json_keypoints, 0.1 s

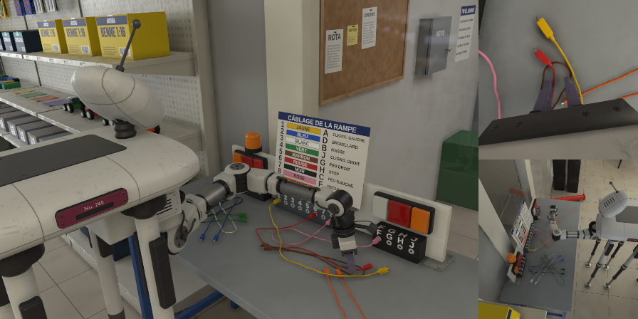R 704 -310 25, 13 -15 -98, -77 -64 0, 24. Base. Camera -255 -865 800, 63 69 -35, 72 -69 -6
{"arm": {"points": [688.4, -292.1, 143.1, 720.7, -295.9, 25.4, 686.6, -324.1, 25.3]}, "base": [0.0, 0.0, 0.000]}

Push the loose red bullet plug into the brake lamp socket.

{"arm": {"points": [689.6, -292.3, 174.9, 722.1, -296.5, 57.4, 688.1, -324.7, 57.3]}, "base": [-0.1, 0.0, 0.000]}
